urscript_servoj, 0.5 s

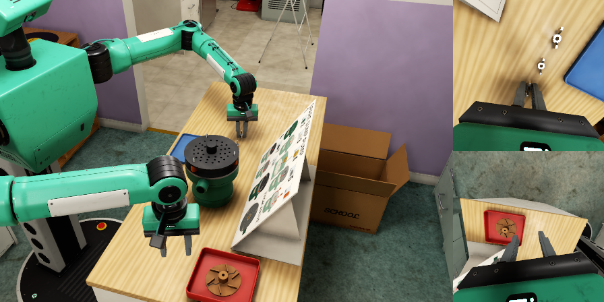R joints 112 33 -109 79 -71 86 -78, 687 -215 179, 1 0 -100, -86 -50 -1, 42. L joints 90 70 -97 103 88 -82 -30, 551 435 23, 0 -1 -100, -89 -46 0, 14. Torso joints 605. Base. Camera 1014 -631 873, -34 70 -63, 90 45 1
servoj([1.9472, 0.5753, -1.9111, 1.3791, -1.2466, 1.4983, -1.3582]) # right
rq_move(157) # right
servoj([1.5638, 1.2152, -1.6953, 1.7902, 1.5407, -1.4377, -0.5169]) # left
rq_move(223) # left
set_torso([0.605])
set_base([0.000, 0.000, 0.0000])

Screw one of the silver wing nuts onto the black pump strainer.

servoj([1.9439, 0.5764, -1.9073, 1.3796, -1.2498, 1.4993, -1.3575]) # right
servoj([1.7237, 1.0966, -1.6538, 1.7839, 1.6436, -1.6066, 0.1696]) # left
rq_move(255) # left
set_base([0.000, 0.000, -0.0002])
